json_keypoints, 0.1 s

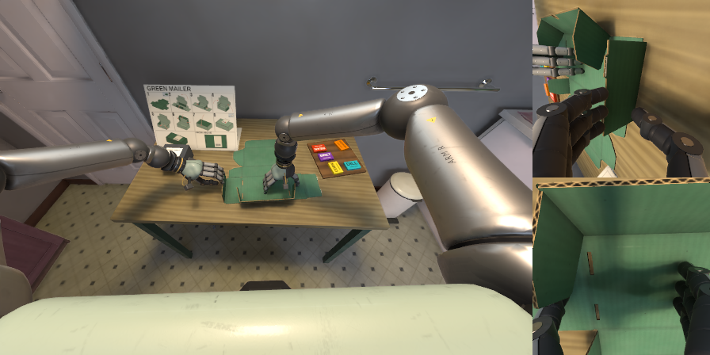R 556 -79 818, 1 0 -100, -9 100 0, 124, tips 0 -71 145, 23 72 146, 0 71 146, -23 71 147. L 563 190 858, 7 -71 -70, -6 70 -72, 27, tips 0 21 145, 23 -24 147, 0 -23 147, -23 -26 147. Base. Camera 119 -2 1461, 60 -2 -80, -3 -100 0
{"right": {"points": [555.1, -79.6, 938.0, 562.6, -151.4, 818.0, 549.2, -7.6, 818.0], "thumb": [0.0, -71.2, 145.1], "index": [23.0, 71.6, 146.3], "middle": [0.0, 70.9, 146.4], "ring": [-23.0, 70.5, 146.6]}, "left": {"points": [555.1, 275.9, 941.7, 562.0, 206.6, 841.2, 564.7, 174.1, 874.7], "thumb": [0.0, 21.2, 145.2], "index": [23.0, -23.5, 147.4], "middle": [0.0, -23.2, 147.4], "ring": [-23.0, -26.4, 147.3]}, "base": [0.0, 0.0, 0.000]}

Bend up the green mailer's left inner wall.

{"right": {"points": [553.6, -79.5, 923.7, 559.7, -143.2, 803.4, 545.8, -14.6, 804.1], "thumb": [0.0, -58.3, 148.5], "index": [23.0, 69.6, 147.1], "middle": [0.0, 68.9, 147.7], "ring": [-23.0, 68.1, 146.9]}, "left": {"points": [596.5, 274.6, 929.4, 603.3, 202.7, 832.3, 605.7, 180.4, 854.1], "thumb": [0.0, 20.5, 144.9], "index": [23.0, -15.5, 146.4], "middle": [0.0, -16.2, 146.4], "ring": [-23.0, -14.4, 146.3]}, "base": [-0.1, 0.2, 0.000]}
